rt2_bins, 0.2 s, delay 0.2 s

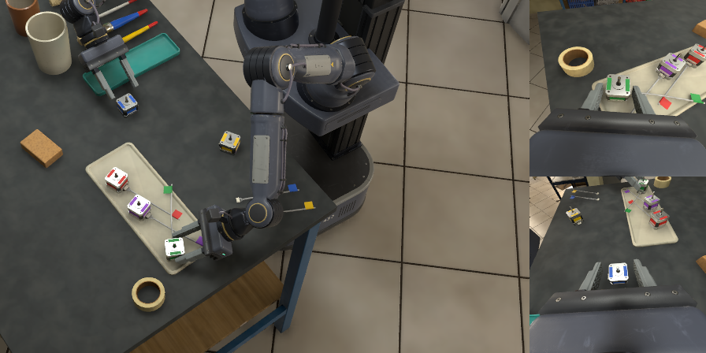R 574 -42 936, -7 82 -57, 100 9 0, 57. L 652 392 892, 77 -32 -56, -38 -92 0, 53. Camera 997 1078 2484, -33 -40 -85, -84 53 7

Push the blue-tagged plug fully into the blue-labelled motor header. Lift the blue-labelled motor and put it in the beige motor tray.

0 128 128 128 128 128 128 123 127 128 139 128 129 128 209
